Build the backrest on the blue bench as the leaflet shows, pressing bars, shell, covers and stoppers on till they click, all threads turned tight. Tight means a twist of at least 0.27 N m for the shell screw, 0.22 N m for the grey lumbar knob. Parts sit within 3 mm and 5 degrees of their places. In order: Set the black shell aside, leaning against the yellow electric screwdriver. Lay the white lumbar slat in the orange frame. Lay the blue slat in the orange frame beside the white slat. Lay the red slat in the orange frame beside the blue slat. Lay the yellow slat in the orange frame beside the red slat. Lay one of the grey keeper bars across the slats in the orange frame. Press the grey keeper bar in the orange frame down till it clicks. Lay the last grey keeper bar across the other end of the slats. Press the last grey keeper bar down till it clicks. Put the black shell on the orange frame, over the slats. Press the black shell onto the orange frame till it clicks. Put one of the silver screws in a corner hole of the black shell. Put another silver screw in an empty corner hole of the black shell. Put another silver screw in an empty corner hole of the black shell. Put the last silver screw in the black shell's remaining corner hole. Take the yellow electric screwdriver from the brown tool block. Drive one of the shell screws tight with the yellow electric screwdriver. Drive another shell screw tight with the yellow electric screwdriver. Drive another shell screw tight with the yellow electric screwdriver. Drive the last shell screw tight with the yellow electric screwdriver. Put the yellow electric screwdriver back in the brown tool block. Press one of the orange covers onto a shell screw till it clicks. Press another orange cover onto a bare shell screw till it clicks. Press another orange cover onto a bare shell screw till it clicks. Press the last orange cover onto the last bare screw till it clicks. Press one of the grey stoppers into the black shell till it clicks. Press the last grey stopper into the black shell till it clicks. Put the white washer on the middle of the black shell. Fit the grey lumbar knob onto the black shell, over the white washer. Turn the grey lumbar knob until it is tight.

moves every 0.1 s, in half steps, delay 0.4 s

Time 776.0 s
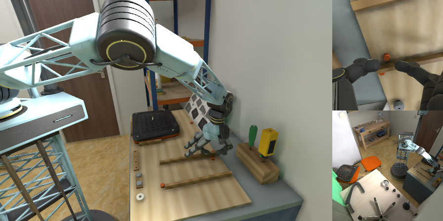C525 R548634410496600501400496508028t500473658i530625657m500524660r470624657e479498348

R500506500
R500502500
hold
Rm500498500
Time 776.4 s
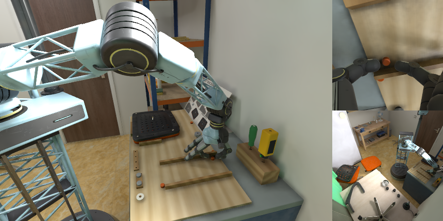C525 R548640410496600500400496507028t500473658i530625657m500524660r470624657e480502349

Rt500504500m500495500
hold
Rt500505500m500495500
Rm500495500
Rt500503500m500495500
Rt500503500m500495500
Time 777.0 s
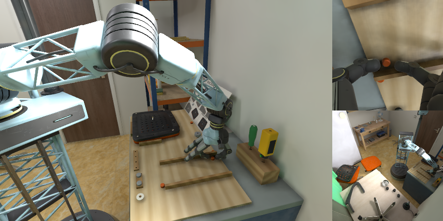C525 R548640410495600501400495507028t500473658i530625657m500524660r470624657e480503349

Rt500504500m500495500
Rt500504499m500495500
Rt500504499m500495500
Rt500501498i500499501m500497498
